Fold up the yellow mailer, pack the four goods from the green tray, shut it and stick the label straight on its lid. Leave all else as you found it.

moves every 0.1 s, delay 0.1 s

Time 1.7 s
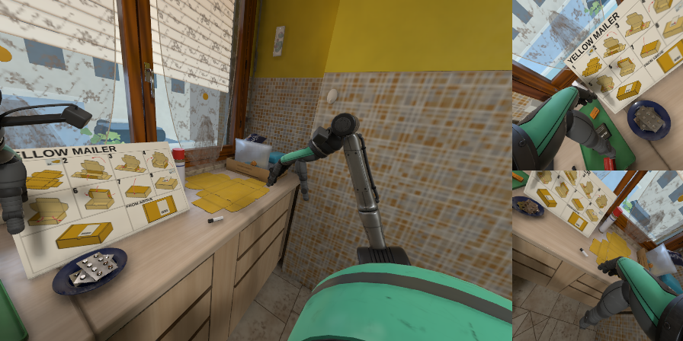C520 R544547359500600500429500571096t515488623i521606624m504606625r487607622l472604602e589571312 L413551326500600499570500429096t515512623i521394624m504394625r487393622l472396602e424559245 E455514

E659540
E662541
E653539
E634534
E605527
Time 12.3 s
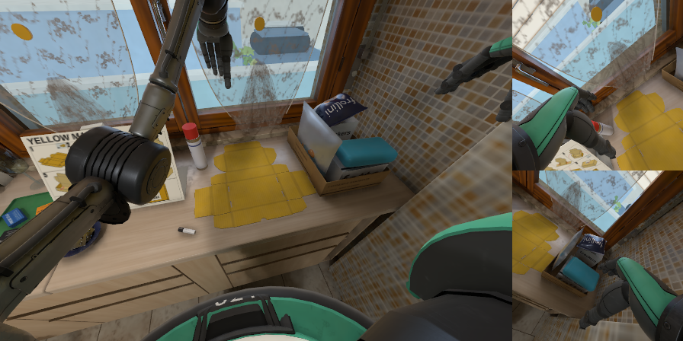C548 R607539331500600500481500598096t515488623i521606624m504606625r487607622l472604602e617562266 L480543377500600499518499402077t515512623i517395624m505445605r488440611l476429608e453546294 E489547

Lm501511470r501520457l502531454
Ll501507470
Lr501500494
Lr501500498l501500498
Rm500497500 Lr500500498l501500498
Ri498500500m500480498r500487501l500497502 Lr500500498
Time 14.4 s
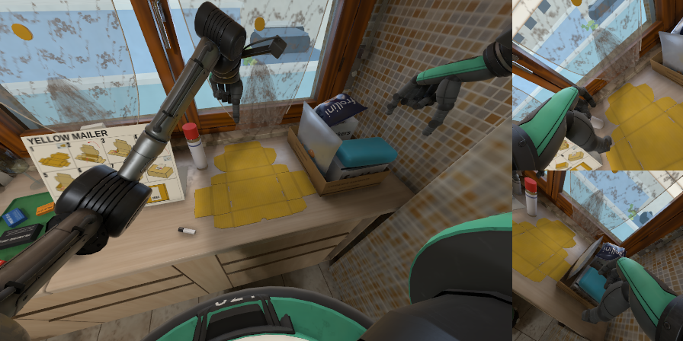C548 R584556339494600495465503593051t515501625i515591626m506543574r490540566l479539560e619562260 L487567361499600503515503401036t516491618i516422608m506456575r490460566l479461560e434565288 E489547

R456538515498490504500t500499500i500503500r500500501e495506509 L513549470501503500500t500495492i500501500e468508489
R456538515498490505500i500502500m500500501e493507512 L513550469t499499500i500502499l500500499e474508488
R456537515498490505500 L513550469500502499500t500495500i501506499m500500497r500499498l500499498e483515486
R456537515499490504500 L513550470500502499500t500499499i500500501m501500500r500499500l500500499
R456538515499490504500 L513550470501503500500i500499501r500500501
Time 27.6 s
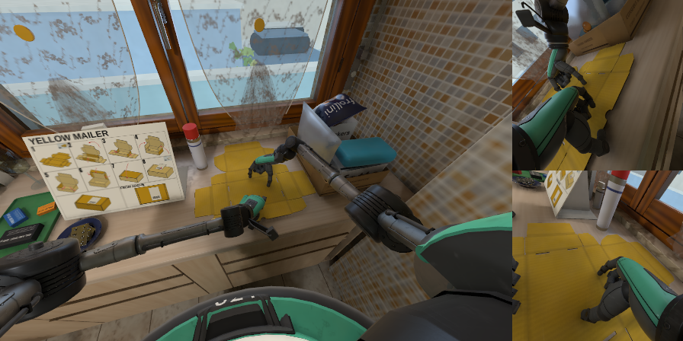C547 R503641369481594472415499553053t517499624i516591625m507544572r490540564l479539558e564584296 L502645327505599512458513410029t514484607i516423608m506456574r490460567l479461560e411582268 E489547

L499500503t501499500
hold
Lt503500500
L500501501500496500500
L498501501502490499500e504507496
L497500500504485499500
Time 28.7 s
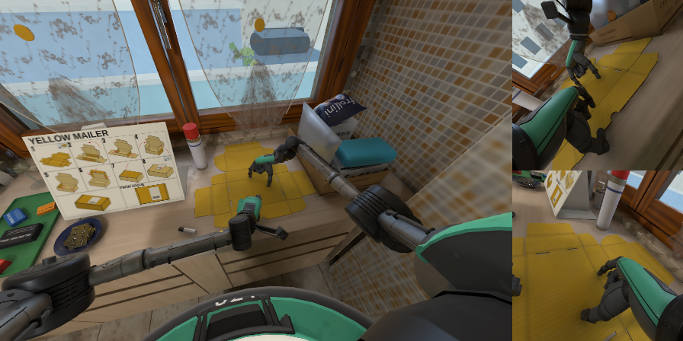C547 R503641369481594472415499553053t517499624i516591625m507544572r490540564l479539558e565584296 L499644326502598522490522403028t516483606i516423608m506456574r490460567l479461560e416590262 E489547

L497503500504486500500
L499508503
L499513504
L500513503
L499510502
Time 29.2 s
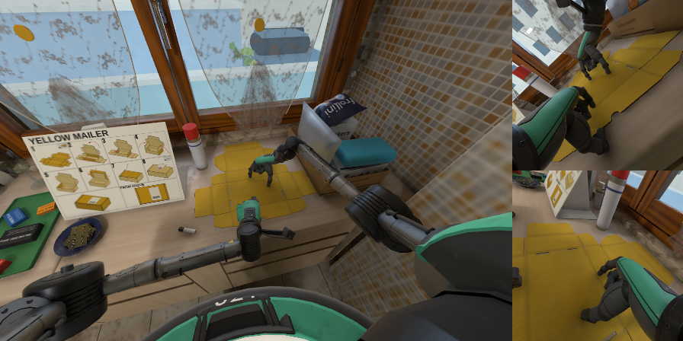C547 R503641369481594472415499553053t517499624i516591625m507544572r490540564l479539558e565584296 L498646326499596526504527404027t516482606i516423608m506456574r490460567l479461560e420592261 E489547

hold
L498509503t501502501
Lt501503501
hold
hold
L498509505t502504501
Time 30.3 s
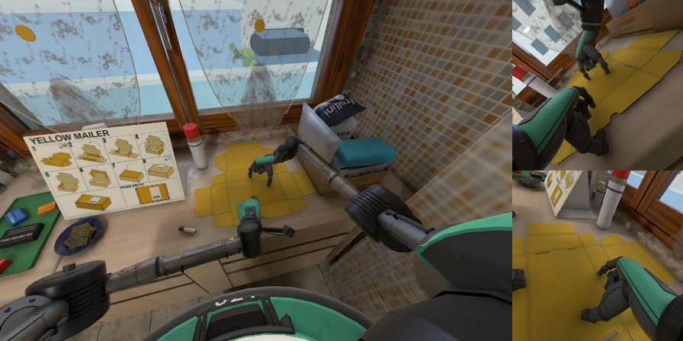C547 R503641370481594472415499553053t517500624i516591625m507544572r490540564l479539558e565584297 L499646328499597525504525403030t515485607i516423608m506456574r490460567l479461560e420592262 E489547

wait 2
L497510506
L497510507
L497510507t502500500
L497510507
Lt502499500
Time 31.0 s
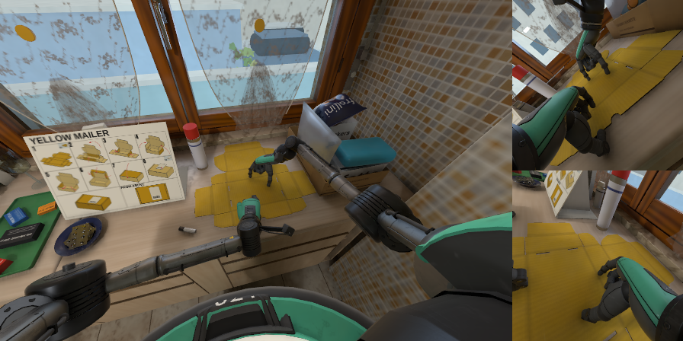C547 R503641370481594472415499553053t516500624i516592625m507544572r490540564l479539558e565584297 L499646328499597525504525403029t516484607i516423608m506456574r490460567l479461560e420592263 E489547

hold
Lt502498499
L498508506
L499506506t502498499
L499504506
L500502506
L500500506t502498499
L500499506t501498499
L500498506t501497499
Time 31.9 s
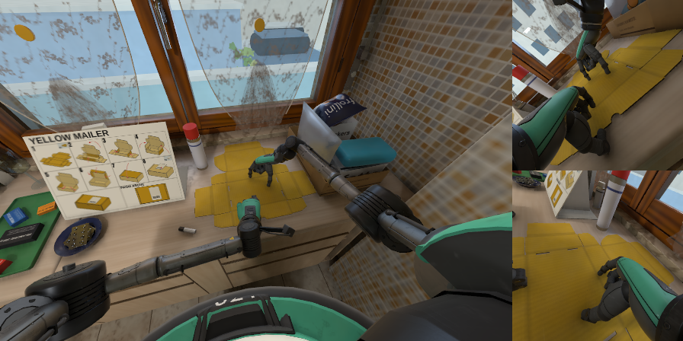C547 R503641369481594472415499553053t517499624i516591625m507544572r490540564l479539558e565584296 L499646327499597525504525403029t517484607i516423608m506456574r490460567l479461560e420592262 E489547

L500497506t500497499
L500496506
hold
hold
Lt499496498
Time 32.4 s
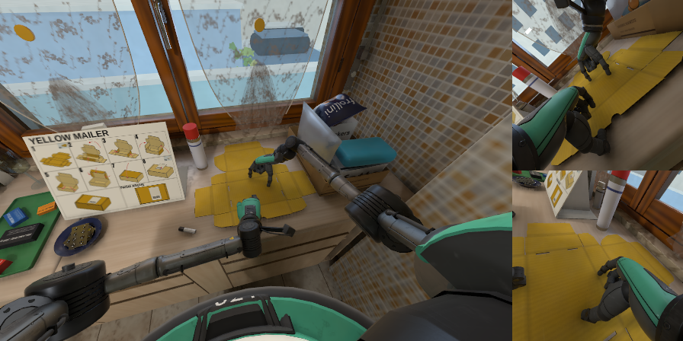C547 R503641369481594472415499553053t517499624i516591625m507544572r490540564l479539558e565584296 L499645327499597526504526404029t517484608i516423608m506456574r490460567l479461560e420592262 E489547

hold
Lt499496497
L500496507t499496497
L500493507
L499489508501500500500
L498488510502500500500e497495506
L498488509504500501500t500501500
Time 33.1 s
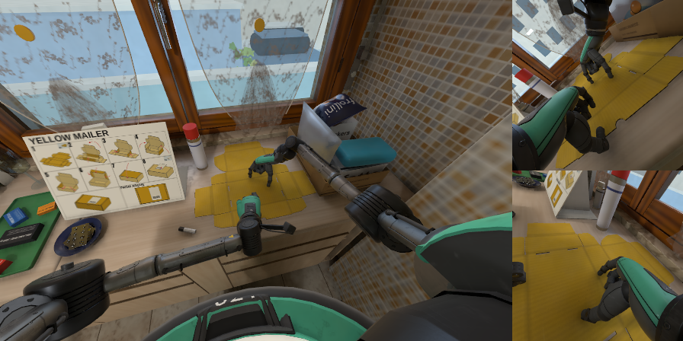C547 R503641369481594472415499553053t517499624i516591625m507544572r490540564l479539558e565584296 L498641329499596528504528404025t516480605i516423608m506456574r490460567l479461560e420591263 E489547

L498486508506500502500t500503501
L498484509508500502500
L498484513511500503500t500502501
L497486515514500503500
L497489516515500504500
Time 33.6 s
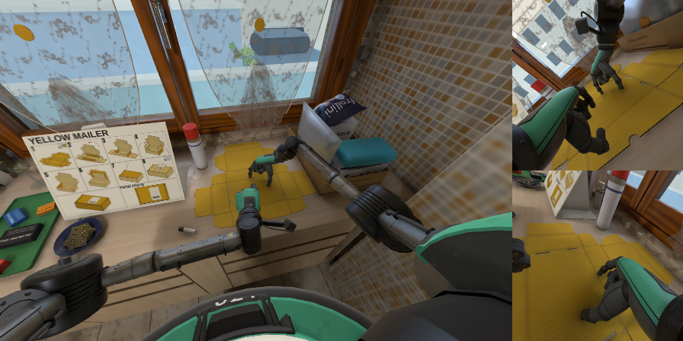C547 R503641369481594472415499553053t518499624i516591625m507544572r490540564l479539558e565584296 L497633334495590543503543410028t516483607i516423608m506456574r490460567l479461560e419590264 E489547

L496494517515500504500e502498504
L497498518513500503500e503498505
L497503515503500501500e502497504
L497506510491499499500e500497504
L498506508484499497500
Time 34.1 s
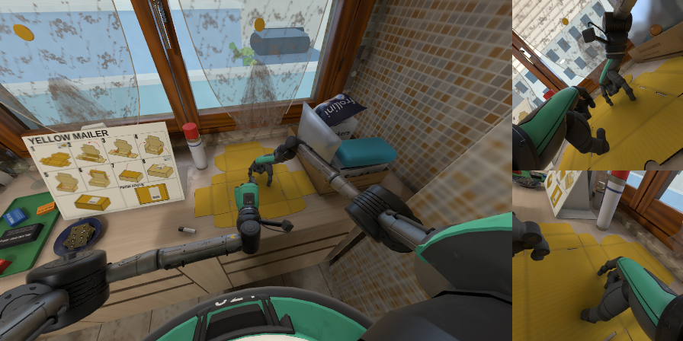C547 R503641369481594472415499553053t518499624i516591625m507544572r490540564l479539558e565584296 L495632341492585553502553415028t516483607i516423608m506456574r490460567l479461560e420589266 E489547

L498507507482500497500
L499507507482500497500
L498508507483500497500
L497508509486500498500
L494508512490500498500
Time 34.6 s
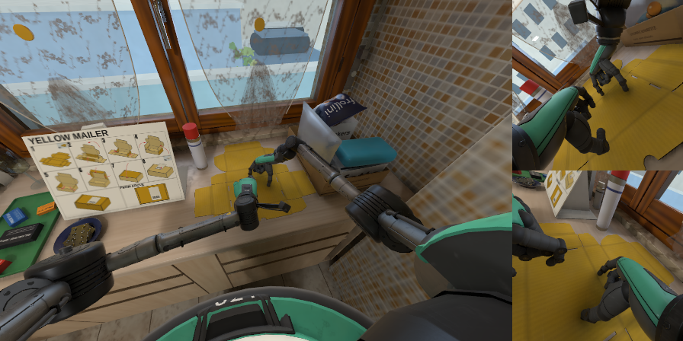C547 R503640369481594472415499553053t518499624i516591625m507544572r490540564l479539558e565584296 L495636343495596526504527404028t516483607i516423608m506456574r490460567l479461560e421587269 E489547

L491507517492500498500
L487507521493500498500
L487509523493500498500e499491509
L488514521493500498500
L491517518493500499500
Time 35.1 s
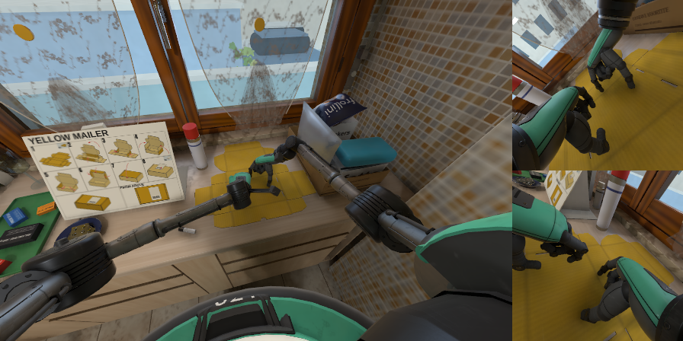C547 R503640369481594472415499553053t518499624i516591625m507544572r490540564l479539558e565584296 L489640351499599514505514401028t516483607i516423608m506456574r490460567l479461560e421584272 E489547

L494519513494500499500
L497512508
L499504503
L501490495
L503480489
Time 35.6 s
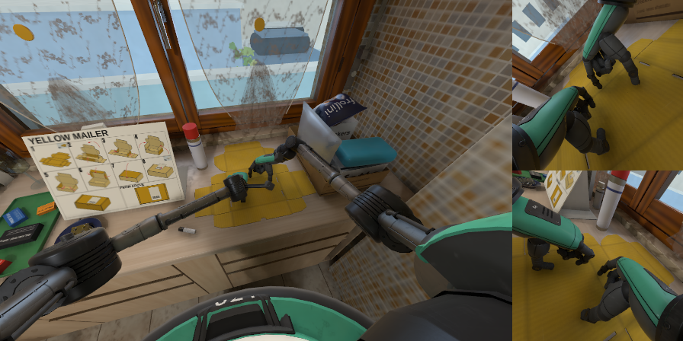C547 R503640369481594472415499553053t518499624i516591625m507544572r490540564l479539558e565584296 L488643353499600509505509401028t516483607i516423608m506456574r490460567l479461560e422584273 E489547

L503473486
L504473486
L504473486e491494501
L504474487
L502483493
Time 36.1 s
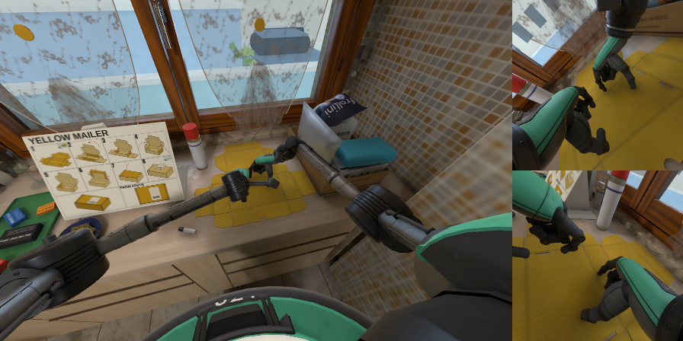C547 R503641369481594472415499553053t518499624i516591625m507544572r490540564l479539558e565584296 L490629345500600509505509401028t516483607i516423608m506456574r490460567l479461560e417582272 E489547

hold
L500501502
hold
hold
L507508488503499500500
L513516473506499500500
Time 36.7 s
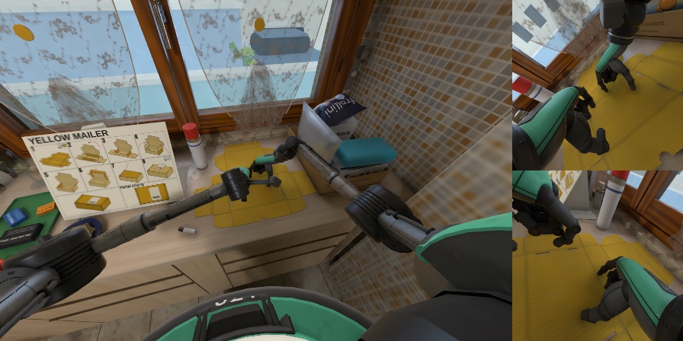C547 R503641369481594472415499553053t518499624i516591625m507544572r490540564l479539558e565584296 L490628344499600509505509401028t516483607i516423608m506456574r490460567l479461560e417582271 E489547

L517521464508499501500
L515523466509498501500e505516484
L514529472507498501500e507515486
L510533479505499500500e508514487
L506531490e507510491
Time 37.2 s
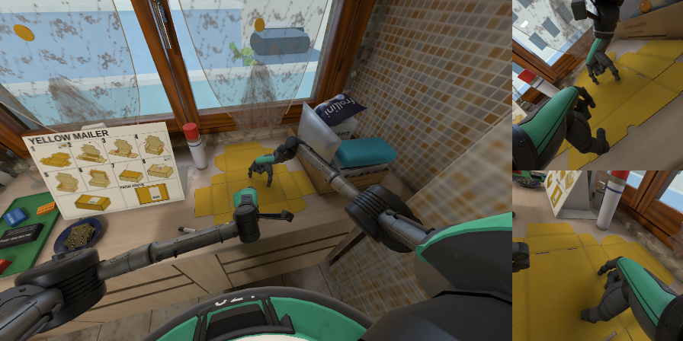C547 R503641369481594472415499553053t518499624i516591625m507544572r490540564l479539558e565584296 L497639328498597523508523403028t516483607i516423608m506456574r490460567l479461560e419590264 E489547

L501523498501500500500
L499516504
L499512504
L498510506
L497510510t501501500
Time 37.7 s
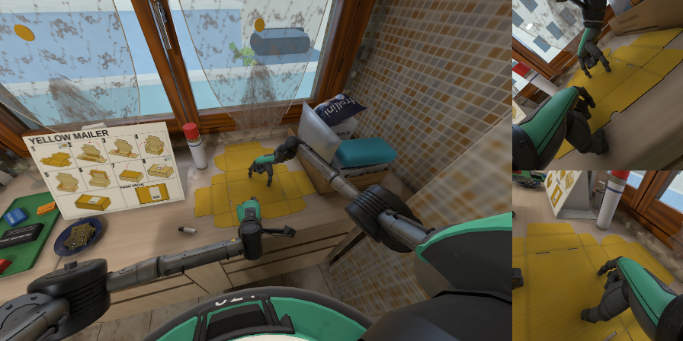C547 R503641369481594472415499553053t517500624i516591625m507544572r490540564l479539558e565584297 L499646326499597524508524403027t515482606i516423608m506456574r490460567l479461560e421592263 E489547

L496509512
L496509511t502502501
hold
L496508509
L496506508t502500500
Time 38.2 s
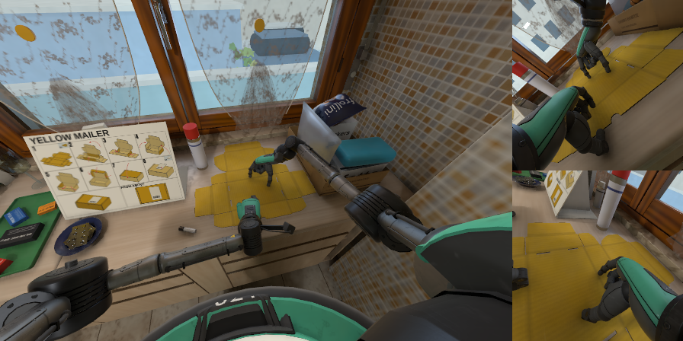C547 R503640370482594472415499553053t516500625i515592625m507544572r490540564l479539558e565584297 L498646328499597523507523403029t515484607i516423608m506456574r490460567l479461560e421591264 E489547

L497503508t502500500
L498500508
L499497508500499500500t501498499
L499497508495499499500
L500498509490500498500
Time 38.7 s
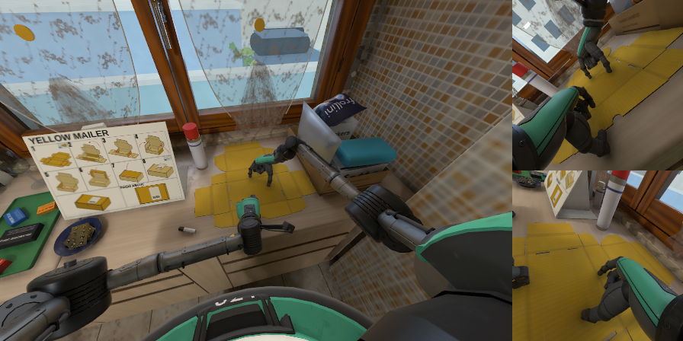C547 R503640369481594472415499553053t517500624i516591625m507544572r490540564l479539558e565584296 L498645328498598522508522403031t517486608i516423608m506456574r490460567l479461560e421591263 E489547

L500499509486500497500t500496498e500493510
L499498509485500496500t500495498
L499498508490500497500
Lt499495497
hold
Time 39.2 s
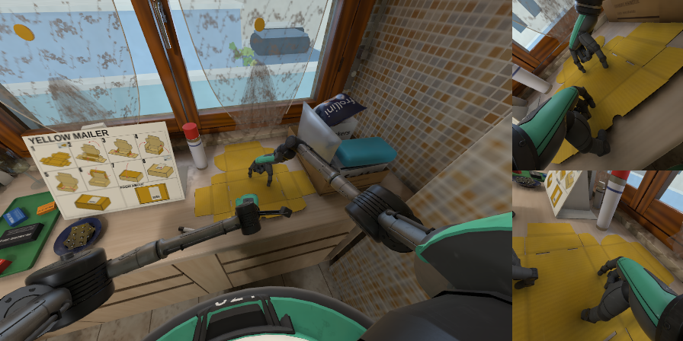C547 R503640369481594472415499553053t517500624i516591625m507544572r490540564l479539558e565584296 L498645328503600503508502400030t517485608i516423608m506456574r490460567l479461560e421589266 E489547

Lt499495496
Lt499495496
L499498508504500501500t499495496
L499496508511499503500
L500494507517499504500
